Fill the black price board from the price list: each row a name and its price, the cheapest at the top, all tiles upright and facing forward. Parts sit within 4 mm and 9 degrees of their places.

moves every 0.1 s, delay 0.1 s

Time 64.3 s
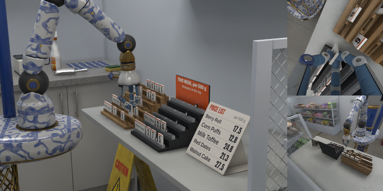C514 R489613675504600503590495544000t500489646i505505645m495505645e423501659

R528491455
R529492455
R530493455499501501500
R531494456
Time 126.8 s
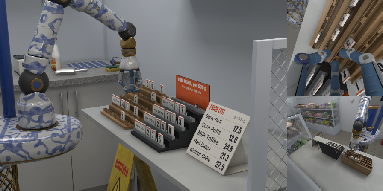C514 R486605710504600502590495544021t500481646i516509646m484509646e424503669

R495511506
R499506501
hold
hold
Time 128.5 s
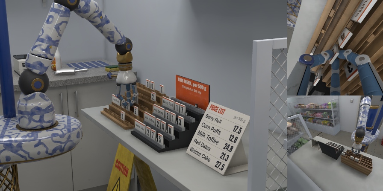C514 R483620714504600502589495545010t500487647i510507647m490507647e430506674

Ri497498500
Rt500513494i486491491m515491492
R500495500t500524486i475484478m528484480
R500489499t500531478i468479466m533480469
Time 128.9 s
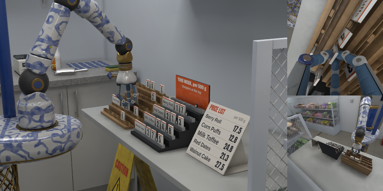C514 R483620714504600502589495545005t500487647i506505647m491506646e430506674

R500482498t500529479i470480468
R501477495t500529480i470479469m530481471
R505476485
R512477472
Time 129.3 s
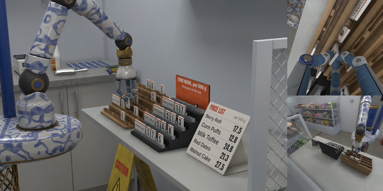C514 R483613713504600502589495545000t500489646i504505645m494505644e427505671

R521481461
R527485455
R531487453
R532489453499501500500
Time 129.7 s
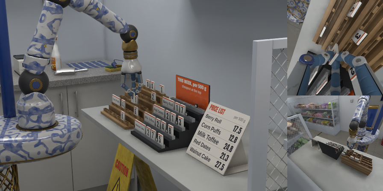C514 R491605698504600503589495545000t500489646i504505645m494505644e425503665

R533491454
R534492454
R535493454499500500500
R535493454
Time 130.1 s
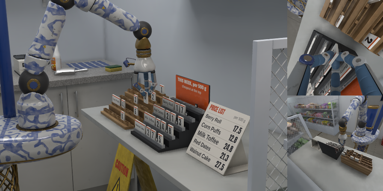C514 R505601679503600502590496544000t500489646i504505645m494505644e431504661

R536494455499500500500i471478469
R536494456
R537495457
R538496457
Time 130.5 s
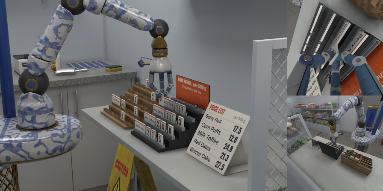C514 R520598660503600502590497544000t500489646i504504645m494505644e441510657

R538498459499500500500
R538501461
R533505468
R527508477
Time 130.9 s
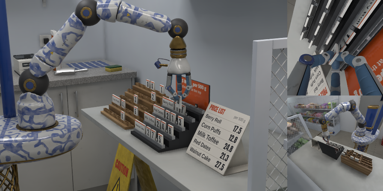C514 R536597643502600501590498544000t500489646i504504645m494505644e455520650

R517510488t499529480i472477469
R508510495
R502506499
hold
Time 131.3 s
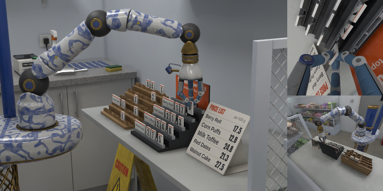C514 R544601637502600501590498544000t500489646i504504645m494505644e463528647

hold
hold
R500502501499500500500
R501504502
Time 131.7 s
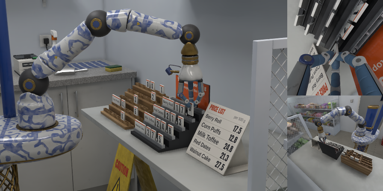C514 R544602637503600501590497544000t500489646i504504645m494505644e463528647

R501506502
R500507500t499523486i478481479m524485480
R500508500t500508496i492493494m509494494
R500508500t500499500i501500500m499500500
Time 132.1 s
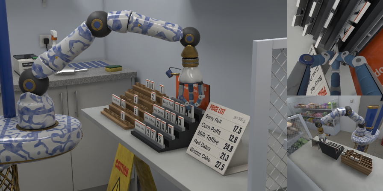C514 R544605637502600500590498544001t500489646i505504645m494505644e463529648

R500507500i501501500m499501500
R500505500t500499499m499501499
Rt500499499i501500499m499501499
Rt500495499i506503499m495502500
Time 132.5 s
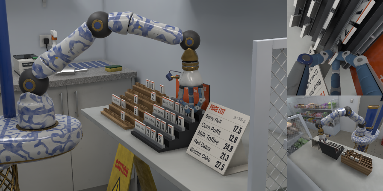C514 R544608637502600500590498544006t500486646i507506646m492506644e464529648

Rt500494500i508503500m494502501
Rt500495501i508503501m494502502
Rt500499501m495502502
R500499500i503501501
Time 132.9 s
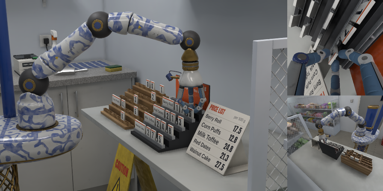C514 R544608637502600500590498544020t500480646i515509646m486509646e464529648

R500495500
R499490500
R499485501
R497483503
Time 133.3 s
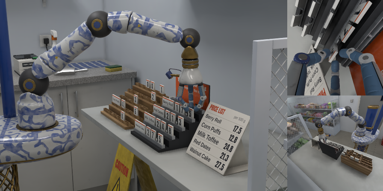C514 R544605637502600500590498544022t500481646i516509646m484510646e463529648

R491486512
R484490522501500499500
R477493533502500497500
R471496539502500496500
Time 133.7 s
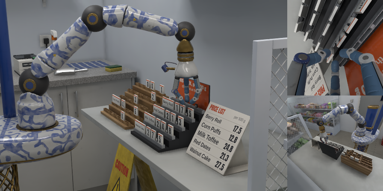C514 R540600644504600501590496544022t500481646i516510646m484510646e459524650

R468498543502500496500
R467499545502500497500
R468499545502500497500
R467500545502500497500
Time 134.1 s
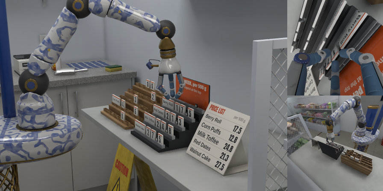C514 R526599662510599504589490544022t500481646i516509646m484510646e445512656

R467500545503500497500
R468501545503500496500
R468501544503500496500
R467501544502500497500
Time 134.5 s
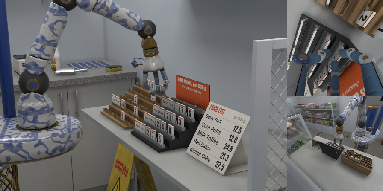C514 R511599683517598507588482543022t500481646i516509646m484510646e429504661

R467502544502500497500
R468502545502499497500
R468502545503499497500
R468503545503500496500
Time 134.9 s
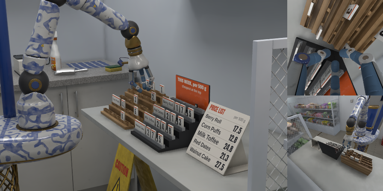C514 R499600699521597509587477543022t500481646i516509646m484510646e422501663

R467504545503500496500
R467504545502500497500
R468504544502499497500
R468505544503499496500
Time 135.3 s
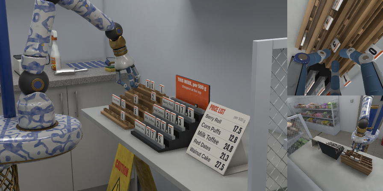C514 R486602718527596512586471542022t500481646i516509646m484510646e416500665

R468506544503500496500
R470508542502500497500
R475510535502500498500
R481512526502500498500
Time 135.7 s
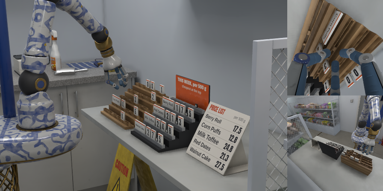C514 R472605737532594515584465542022t500481646i516510646m484510646e414501672

R488512515
R495510506
R499506501
hold
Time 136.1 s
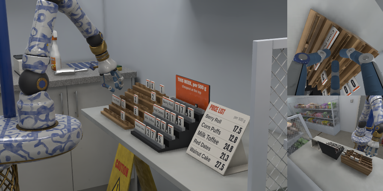C514 R469609741533593516583463541022t500481646i516509646m484510646e415502675

hold
hold
R501505499
R502511500
R501517500
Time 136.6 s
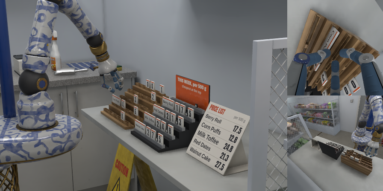C514 R469610741533593516583463541022t500481646i516509646m484510646e415502676

R500520500t500503500i498499500m501499500
R500518499t500505500i496498500m503498500
R500514500500500499500t500505500i496497500
R500508500t500505500i496497500m504498500
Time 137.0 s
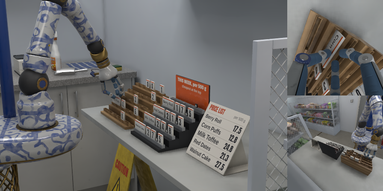C514 R469618741533593516583463541018t500483647i515509647m485509646e418504680

R500504499t500503500i496497500m504498500
Rt500499500i496497500m504497500
R500501500i495496500m504497500
Ri494496499m504497500
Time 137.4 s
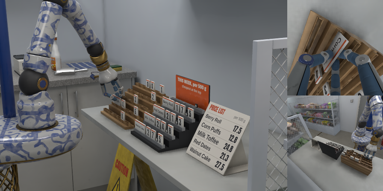C514 R469620741534593516583463541011t500486647i511507647m489507647e418505681

Ri494496499m505497500
Rm505496500
Rt500506498i492495496m507495496
Rt500517491i479487483m520488484
